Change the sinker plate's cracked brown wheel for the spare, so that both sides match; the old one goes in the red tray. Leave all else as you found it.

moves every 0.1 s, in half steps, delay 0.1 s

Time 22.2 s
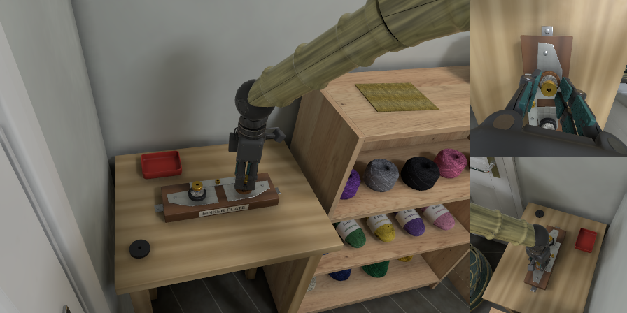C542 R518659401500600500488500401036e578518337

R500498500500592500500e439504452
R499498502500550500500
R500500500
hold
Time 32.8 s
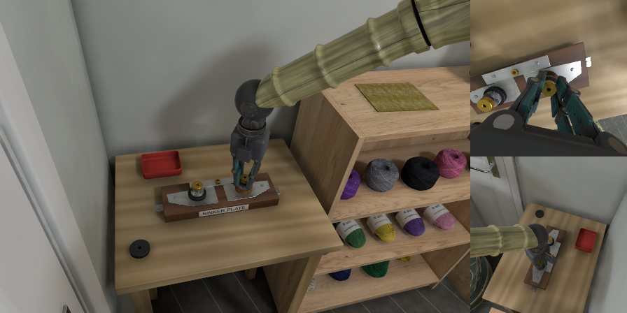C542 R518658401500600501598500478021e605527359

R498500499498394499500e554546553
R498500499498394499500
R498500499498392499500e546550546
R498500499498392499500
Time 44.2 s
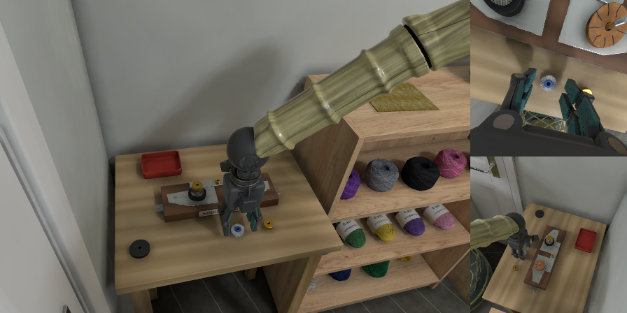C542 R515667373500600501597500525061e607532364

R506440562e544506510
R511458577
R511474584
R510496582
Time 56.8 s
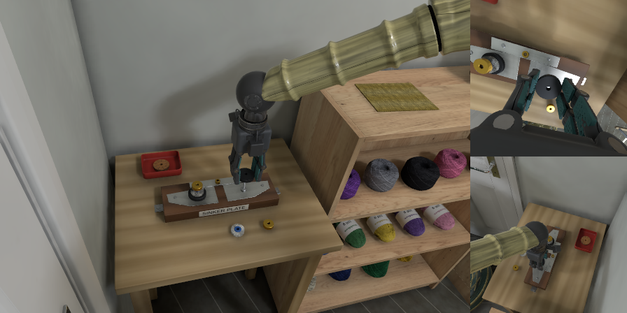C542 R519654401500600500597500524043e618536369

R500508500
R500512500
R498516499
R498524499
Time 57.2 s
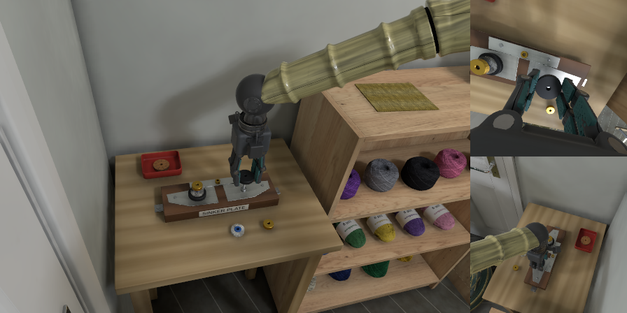C542 R519656401500600500597500524043e618536370

R498530499
R500530500
R500528500e495514511
R501522498
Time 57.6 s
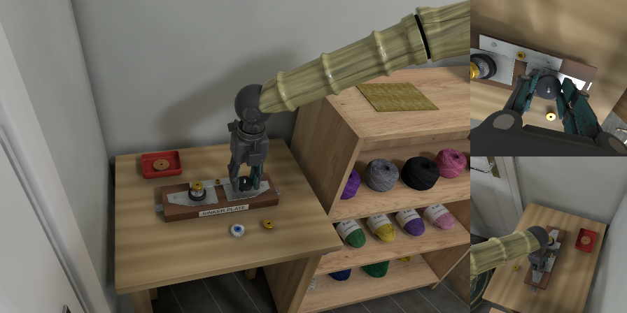C542 R518662401500600500597500524043e615538371

R501514498500500500513
hold
hold
hold
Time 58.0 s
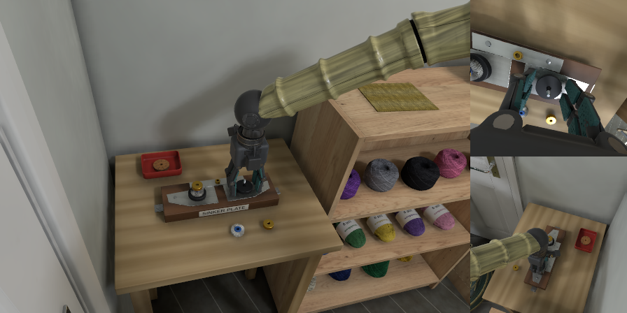C542 R519664401500600500597500524056e615540372

hold
hold
R498490499
R500476500
R500454500
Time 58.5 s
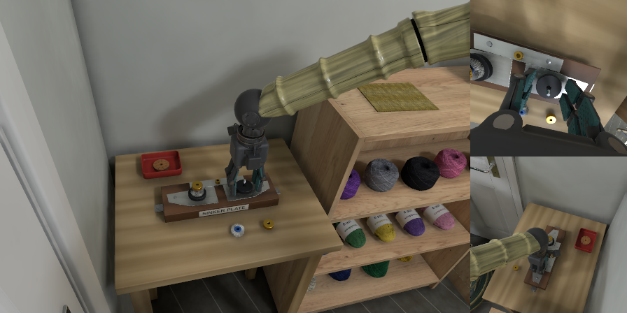C542 R518663401500600500597500524056e615539372

R499440494500500500514e520480485
R495450465e513476480
R490472436e501470474
R488496417e487472472
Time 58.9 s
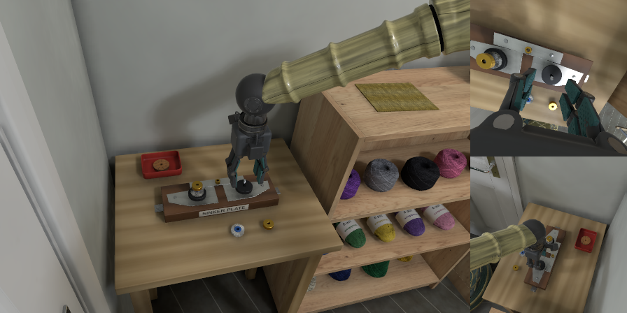C542 R518653396500600500597500524056e618535369

R488512415e481476475
R490526421e475484480
R491532434e473490487
R494534452e475496495
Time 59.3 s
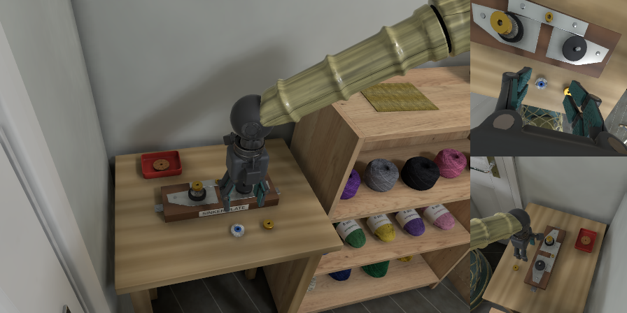C542 R516656379500600501597500524070e614530363

R497532469
R500526483
R498520492
R499512497
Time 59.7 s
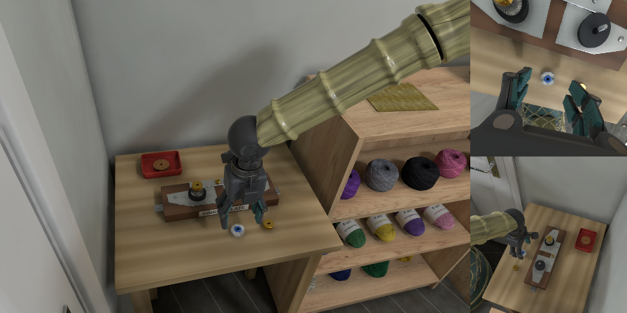C542 R515663373500600500597500524070e609529362

R500508500
R500504500
hold
hold
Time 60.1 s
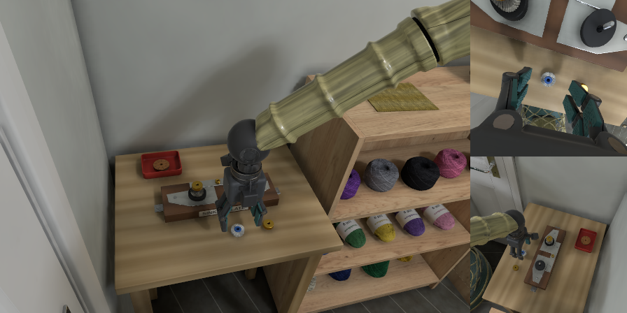C542 R515664373500600500597500524070e608530362

R500506500500500500477
R500514500
R499522497
R499528497
R500530500e488514511
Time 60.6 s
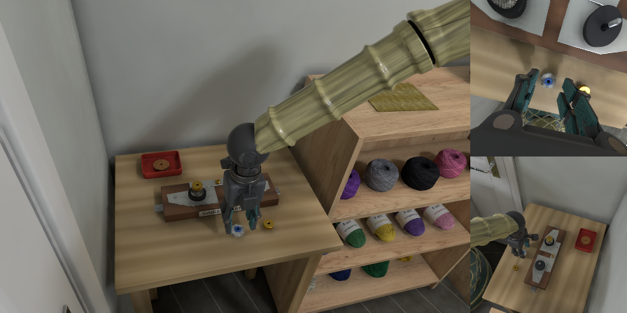C542 R515667373500600500597500524047e606531363

R500528500
R500522500
R500514500
R498506499
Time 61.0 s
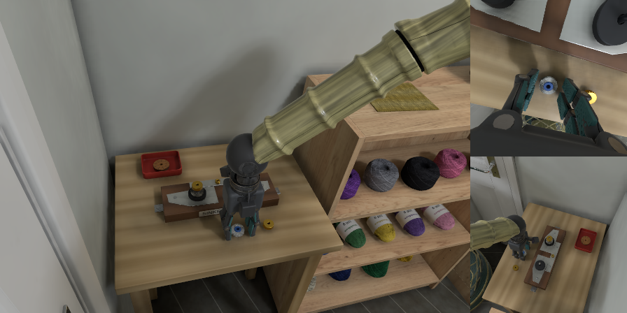C542 R515673373500600500597500524047e603533365

hold
hold
R500498500500500500480
hold
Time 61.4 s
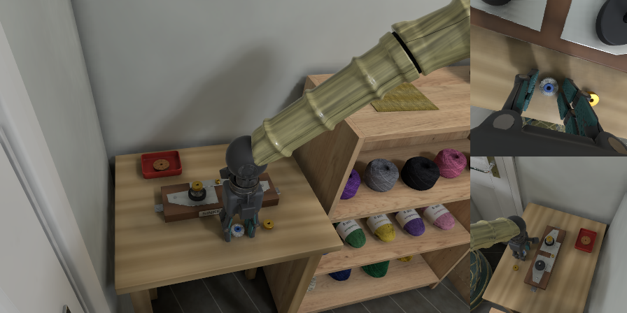C542 R515674372500600500597500524047e602533365

R500500500
R500500500500500500497
hold
hold
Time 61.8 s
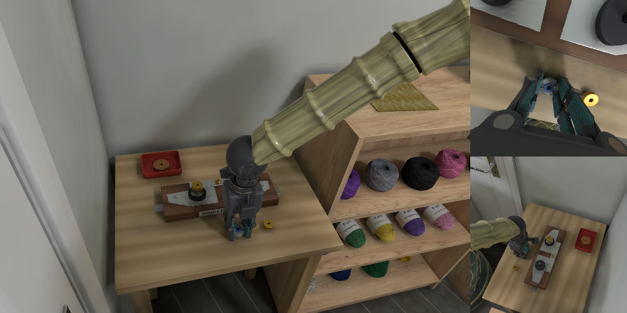C542 R515674373500600500597500524028e602533365

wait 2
R499492497
R500480500
R501464503
R500450507e533486493
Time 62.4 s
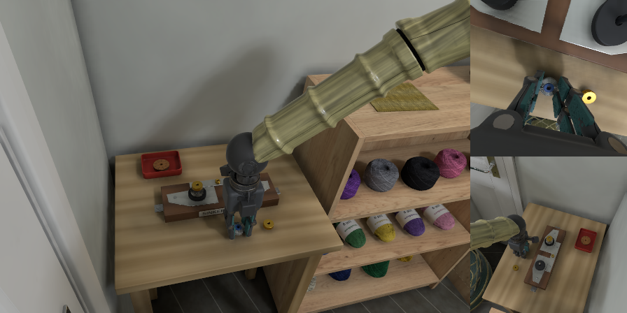C542 R515671373500600500597500524028e603532364

R503436521e544488496
R507428541e550490497
R507434558e545498504
R508448570e537508513
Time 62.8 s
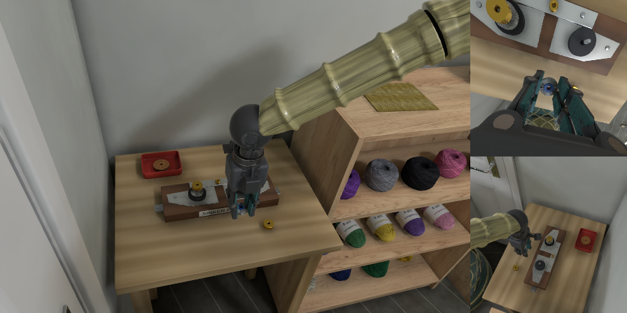C542 R516657379500600500597500524028e612530363

R508468578e527514518
R507484575e518518519
R508498560
R506506548
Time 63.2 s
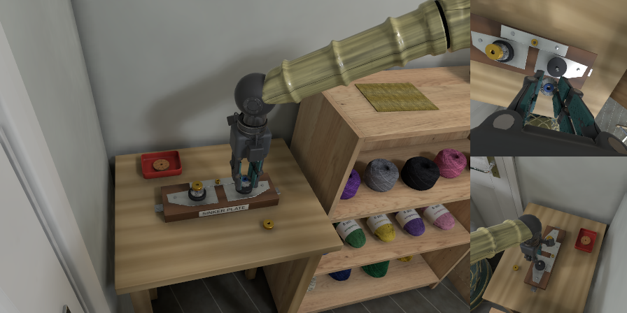C542 R518651395500600500597500524028e618533367

R504512529
R500514514
R499508504
hold
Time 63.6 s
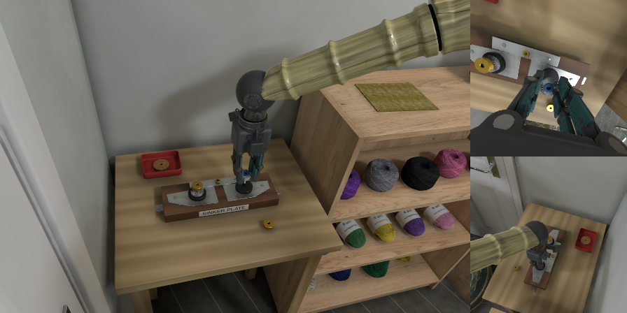C542 R518653401500600500597500524028e618536369

hold
hold
R498504499
R498508499
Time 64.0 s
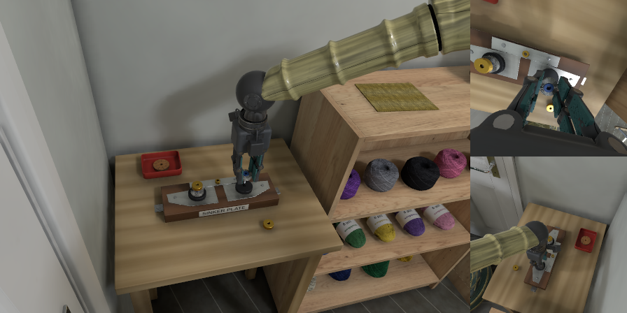C542 R519653401500600500597500524028e618535369

R500514500
R500516500
R498520499
R498524499e496512509
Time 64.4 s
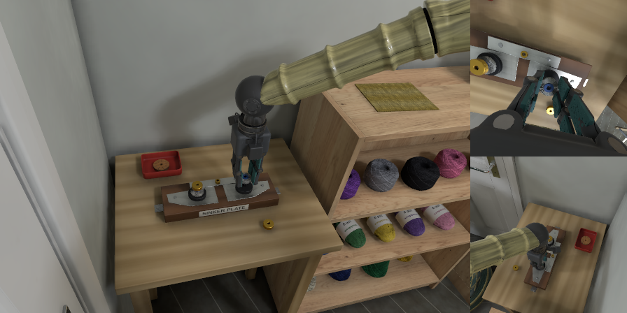C542 R518657401500600500597500524028e617536370

R500522500
R500518500
R499516497
R499508497500500500515
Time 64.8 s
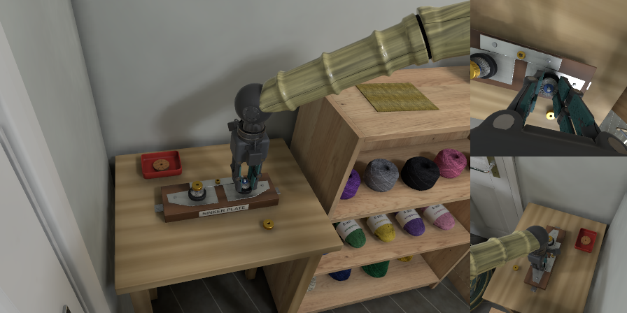C542 R518661401500600500597500524028e616538371

hold
hold
hold
hold
hold
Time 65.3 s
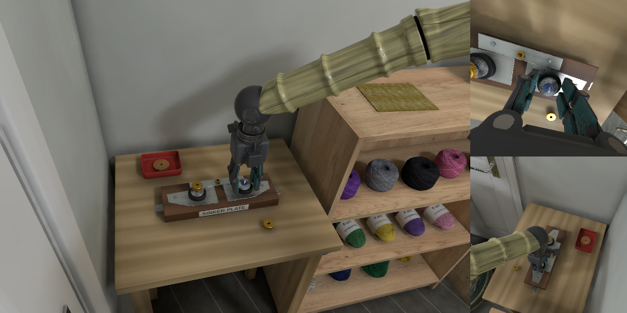C542 R518662401500600500597500524044e615539372

R500492500
R500482500
R498466499
R501458496500496500527
R512462482500474500500e537494496
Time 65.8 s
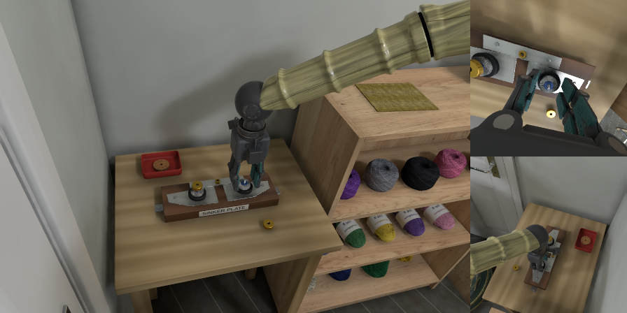C542 R518658401500600500597500524044e616537370

R525472463500448500500e554504505
R536490450500424500500e564514512
R539504442500408500500e565524517
R540516440499400497500e562532522
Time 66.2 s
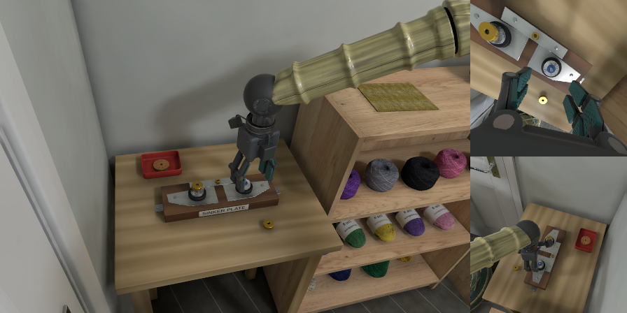C542 R523652394500600500583500556071e627537371

R538522444499398497500e555538525
R531526454498398499500e547542527
R526528462498398499500e540544527
R518528473498400499500e529546529
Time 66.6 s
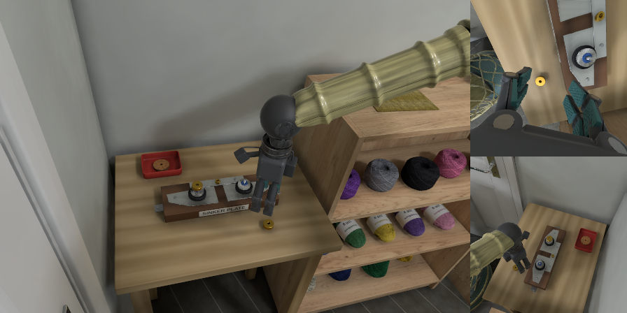C542 R531656382500600501521499598071e639545376

R510528482498404499500e520546528
R506522492500424500500e513536521
R502514497500450500500e508524513
R499508497500474500500
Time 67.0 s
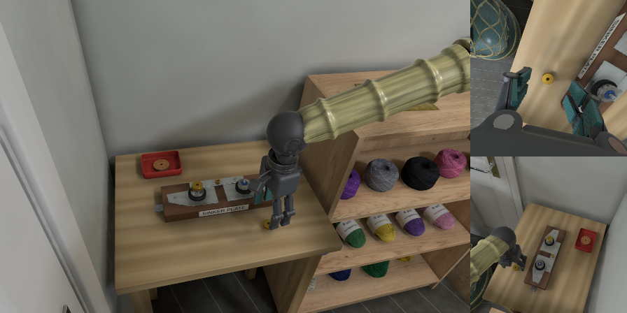C542 R534662378500600500454500589071e644554381

R498506499
hold
hold
hold
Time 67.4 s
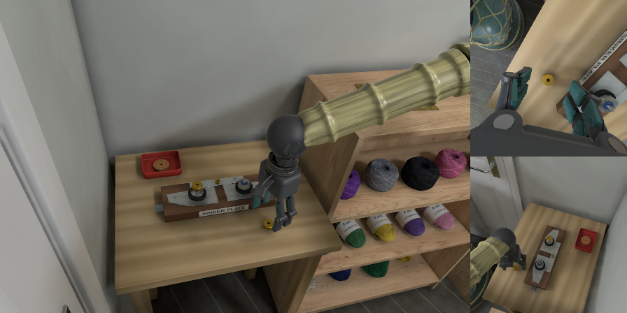C542 R534663378500600500444500583071e644555382

R498508499500500500472
R498516499
R500524500
R500530500
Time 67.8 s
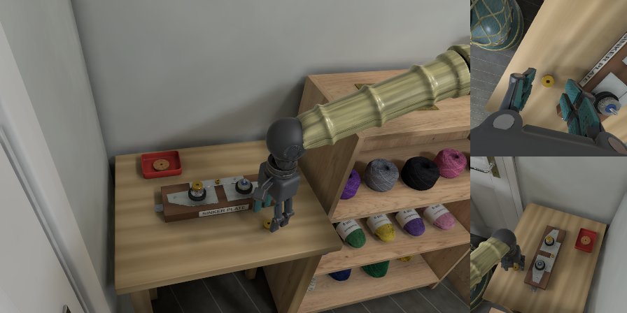C542 R534666378500600500444500583045e643556382

R501532498
R500530500e491516511
R500524500
R500516500
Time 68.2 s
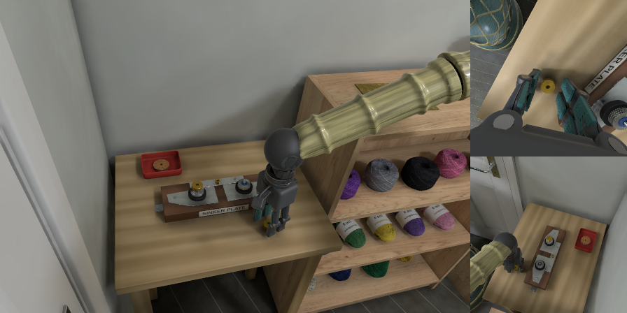C542 R534672378500600500444500583043e641558384

hold
R498500499
R498500499500500500472
hold
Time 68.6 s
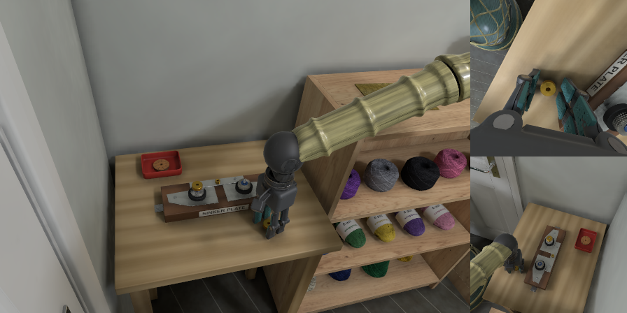C542 R534674378500600500444500583043e640559385

hold
hold
hold
hold
hold
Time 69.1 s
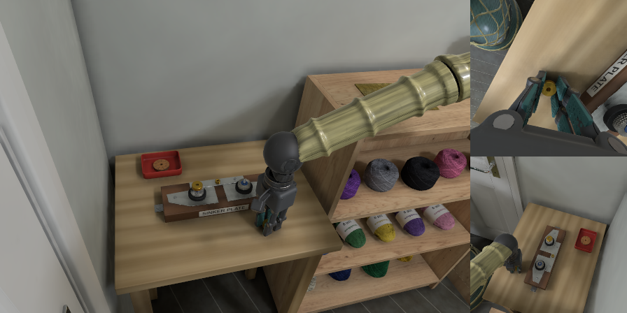C542 R534674378500600500444500583021e640559385

R501490498500500500490
R500480500500496500500
R499468502500476500500
R498458503500452500500e518504498
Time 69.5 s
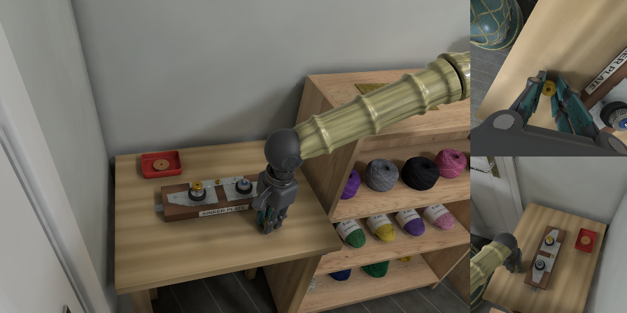C542 R534671378500600500441500581021e641558384

R491448511500430500500e519512503
R485442519501414498500e514514504
R479442532499408497500e504516508
R470448540498406499500e496518509
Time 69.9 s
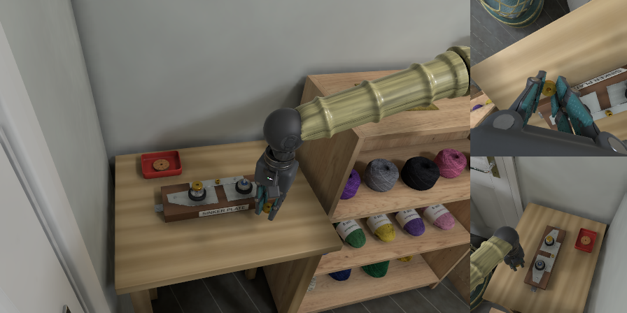C542 R532660381500600500408500538021e645560385

R465458549500406500500e484520513
R462470554502406501500e479526517
R463480552500406500500e476528518
R469492546500406500500e476532518
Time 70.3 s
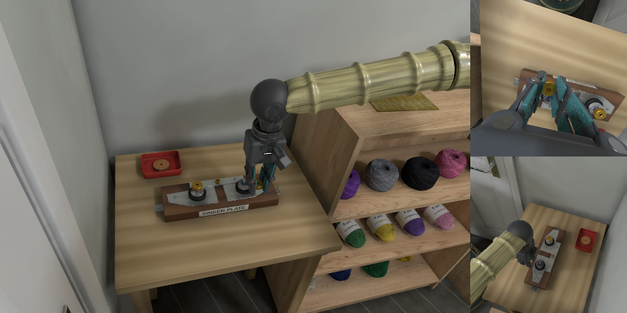C542 R525651392500600499405500469021e642565387

R473502540502404501500e481534518
R479508532502404501500e483534518
R485512519500418500500e488528514
R491512511500440500500e492520509
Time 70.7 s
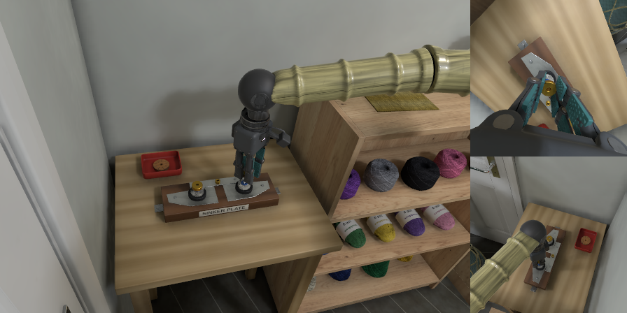C542 R519652400500600499447500415021e638572391

R497506505502466501500e499512504
R500502500502486501500
hold
hold
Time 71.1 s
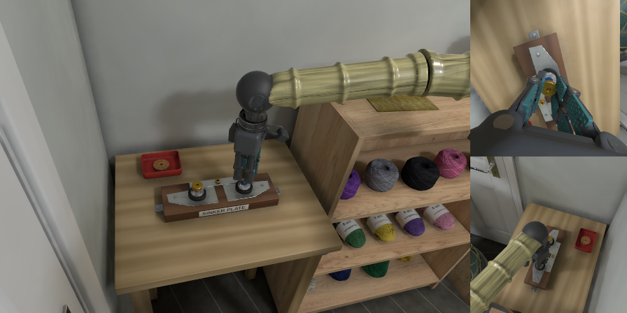C542 R519653401500600500467500406021e637575393

R500500500
R500504500
R500508500
R500514500
R500516500
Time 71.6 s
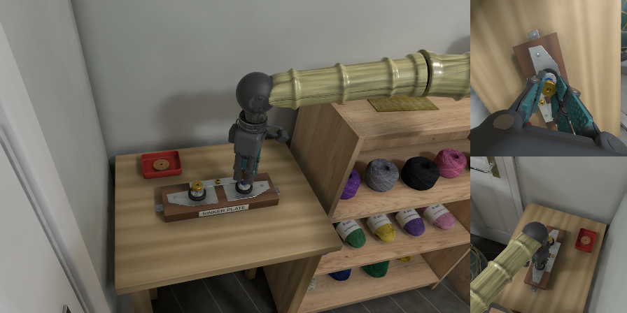C542 R519654401500600500467500406021e637575393

R498514499
R498512499
hold
hold
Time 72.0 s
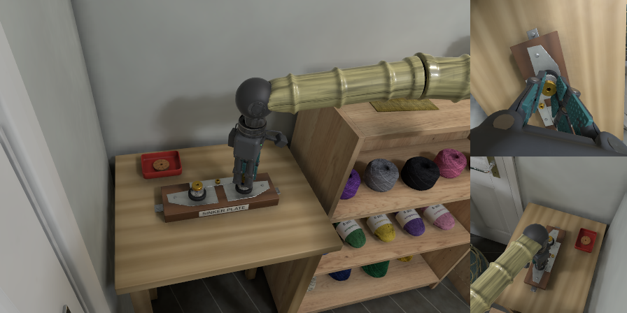C542 R519658401500600500467500406021e637576393

R500502500500544500500e497494498
R500502500500588500500
R500502500500604500500e491476492
R498502499500604500500
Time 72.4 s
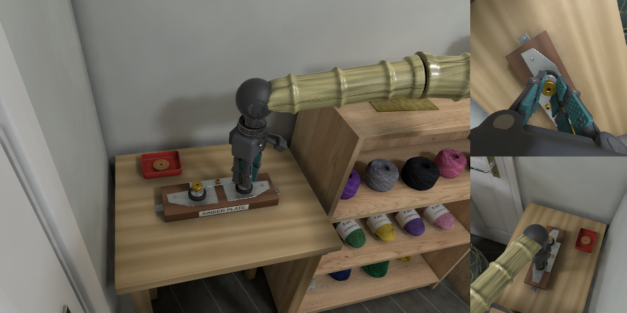C542 R519658401500600500439500421021e636574392

R500502500500604500500e491474489
R500502500500604500500
R500502500500606500500e491472489
R500502500500604500500
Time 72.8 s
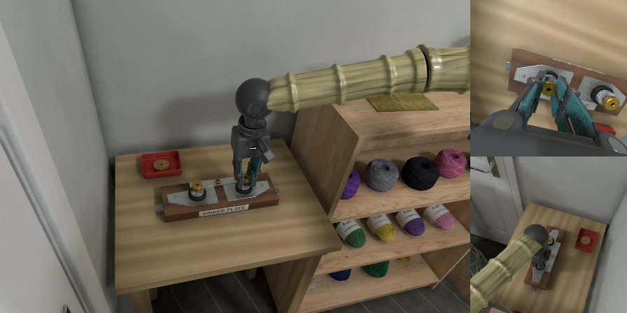C542 R519658401500600500401500486021e634568390

R498502499502604501500e488468485
R498502499502606501500
R500502500500606500500e485466483
R500502500500608500500
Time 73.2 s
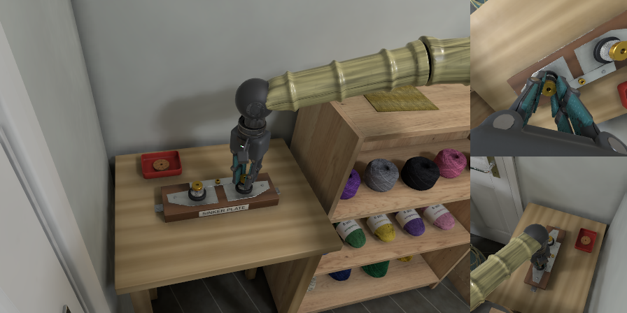C542 R519658401500600500420500561021e632561387

R500502500502610501500e483462479
R500502500502610501500
R500502500500610500500e476458474
R500502500500610500500
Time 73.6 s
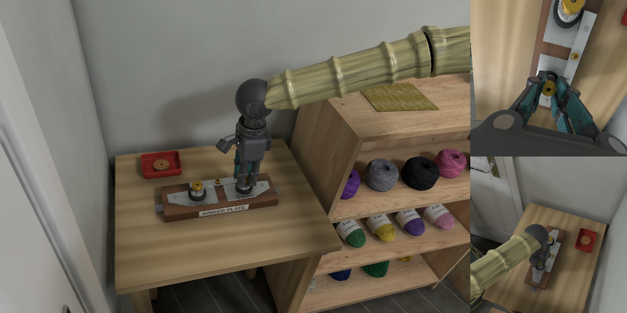C542 R519658401500600500489500599021e628553382

R500502500502610501500e470456470
R500502500501610498500
R500502500500610500500e462454463
R500502500502610501500e459454460
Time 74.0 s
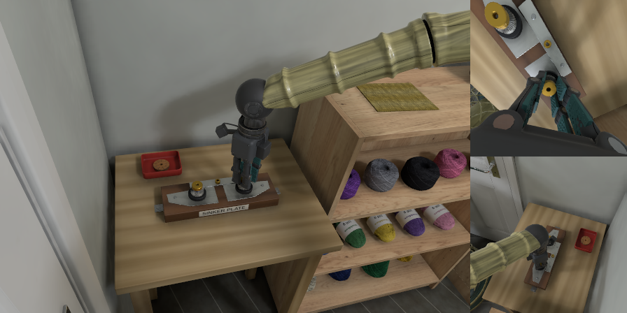C542 R519658401500600499566501575021e621543375

R500502500501610498500
R500502500500610500500e449454454
R500502500502608501500
R500502500501608498500e443458449
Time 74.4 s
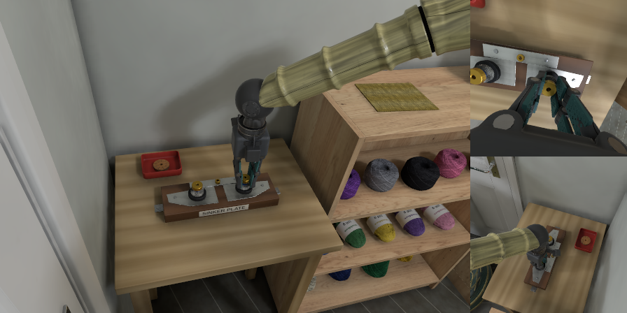C542 R518658401500600500600500503021e612533366

R500502500501610498500
R502502501502610501500e437464443
R502502501501610498500
R502502501501610498500e431472441
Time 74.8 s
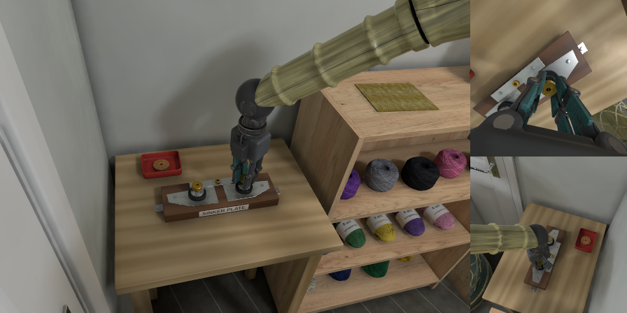C542 R518658401500600500570500429021e600524355

R502500501503610499500
R502500501501610498500
R502500501501608498500e426488438
R502500501503608499500
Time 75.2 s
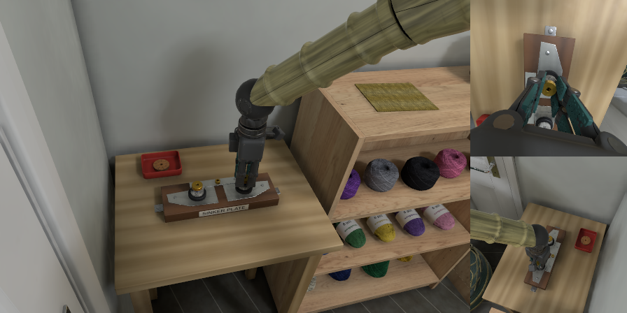C542 R518658401500600499495499400021e585519342

R502500501503586499500
R502500501501542498500
hold
Re502500501
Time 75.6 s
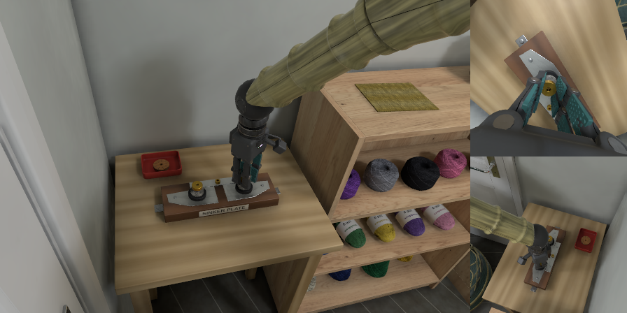C542 R518658401500600500441499420021e574518333

hold
hold
hold
R502500501501498498515
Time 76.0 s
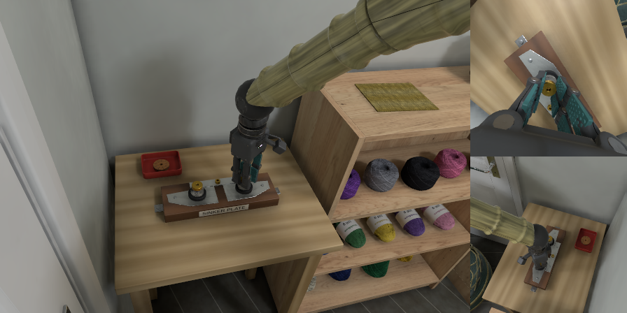C542 R518658401500600500440499420021e574518333

hold
hold
hold
R498498499500490500500e494498494
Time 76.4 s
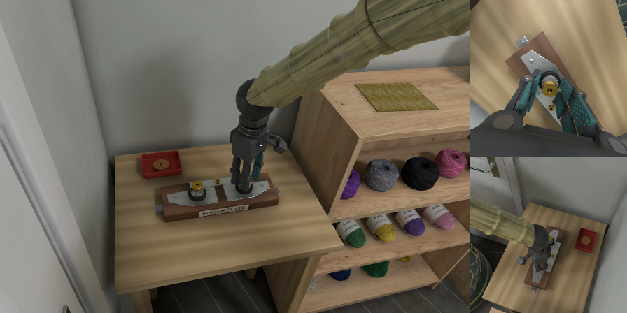C542 R519659401500600500440500420036e574518333

R497494498500476500500e487498487
R497494498500454500500e491498489
R499496497500428500500
R501500498500410500500
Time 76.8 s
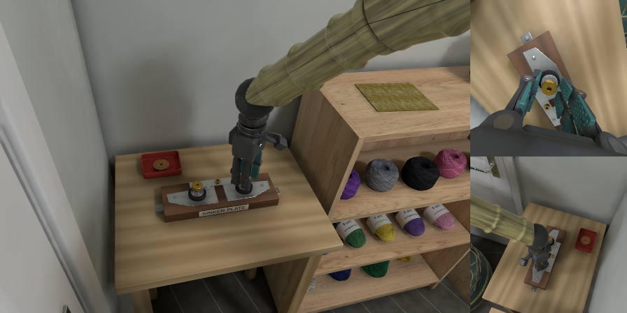C542 R518658401500600500456500410036e573518331

R502502501498400499500
R500502500498392499500e568510560
R498500499500390500500
R500500500500390500500e572520561
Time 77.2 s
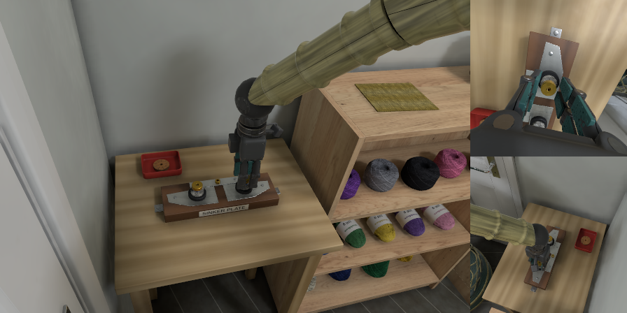C542 R518658401500600500528500404036e585519341

R500500500500388500500
R498500499500388500500e570532561
R498500499498390499500
R500502500498390499500e561540560
